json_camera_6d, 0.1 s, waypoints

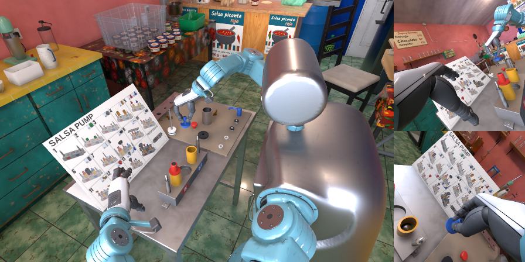R -46 -46 923, 3 77 64, -98 -11 17, 4, tips 15 37 124, 22 55 125, 4 57 125. L -180 169 677, 11 19 98, 42 88 -22, 96, tips 15 12 123, 21 -106 124, 4 -106 125. Base. Camera 730, -3 -77 -63
{"right": {"position": [-0.046, -0.046, 0.923], "rotation": [-0.199, 0.629, -0.751, -0.980, -0.107, 0.170], "gripper": 0.004, "thumb": [0.015, 0.037, 0.124], "index": [0.022, 0.055, 0.125], "middle": [0.004, 0.057, 0.125]}, "left": {"position": [-0.180, 0.169, 0.677], "rotation": [0.901, -0.433, -0.018, 0.420, 0.882, -0.216], "gripper": 0.096, "thumb": [0.015, 0.012, 0.123], "index": [0.021, -0.106, 0.124], "middle": [0.004, -0.106, 0.125]}, "base": [0.000, 0.000, 0.000]}

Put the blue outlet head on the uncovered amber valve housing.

{"right": {"position": [-0.029, 0.002, 0.869], "rotation": [-0.139, 0.631, -0.763, -0.990, -0.068, 0.125], "gripper": 0.000, "thumb": [0.016, 0.053, 0.118], "index": [0.020, 0.045, 0.121], "middle": [0.004, 0.050, 0.122]}, "left": {"position": [-0.180, 0.169, 0.676], "rotation": [0.901, -0.434, -0.018, 0.420, 0.882, -0.215], "gripper": 0.096, "thumb": [0.015, 0.012, 0.123], "index": [0.021, -0.106, 0.124], "middle": [0.004, -0.106, 0.125]}, "base": [0.000, 0.000, 0.000]}
